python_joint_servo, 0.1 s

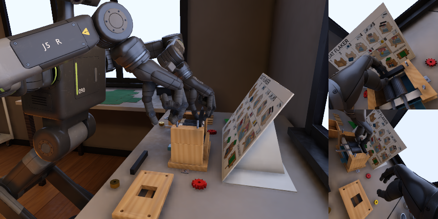R joints 91 69 -65 120 87 -73 19, 448 -244 220, 0 0 -100, 85 53 0, 26, tips 15 26 125, 24 67 125, 6 67 125, -10 40 66, -21 39 59. L joints 109 22 -101 107 60 -77 93, 512 7 149, 3 -5 -100, -100 -1 -3, 9, tips 15 -33 124, 24 -56 125, 5 -57 125, -10 -43 56, -22 -42 51. Torso joints 226. Base. Camera 573 -701 377, -25 93 -28, 97 25 -2
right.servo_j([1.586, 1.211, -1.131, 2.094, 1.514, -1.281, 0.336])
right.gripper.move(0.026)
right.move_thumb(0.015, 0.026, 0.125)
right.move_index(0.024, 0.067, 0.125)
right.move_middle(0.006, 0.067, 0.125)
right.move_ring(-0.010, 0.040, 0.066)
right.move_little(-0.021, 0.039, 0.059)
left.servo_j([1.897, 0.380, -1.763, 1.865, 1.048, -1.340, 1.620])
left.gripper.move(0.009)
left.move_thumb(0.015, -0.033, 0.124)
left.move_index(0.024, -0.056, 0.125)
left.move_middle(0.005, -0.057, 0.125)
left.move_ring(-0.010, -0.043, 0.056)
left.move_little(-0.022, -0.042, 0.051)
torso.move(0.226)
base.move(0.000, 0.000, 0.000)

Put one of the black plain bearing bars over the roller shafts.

right.move_thumb(0.015, 0.027, 0.125)
right.move_index(0.024, 0.066, 0.125)
right.move_middle(0.006, 0.068, 0.125)
right.move_little(-0.022, 0.039, 0.059)
left.servo_j([1.887, 0.375, -1.737, 1.799, 1.143, -1.331, 1.553])
left.gripper.move(0.000)
left.move_thumb(0.017, -0.049, 0.118)
left.move_index(0.022, -0.048, 0.122)
left.move_middle(0.005, -0.049, 0.122)
left.move_little(-0.021, -0.041, 0.052)
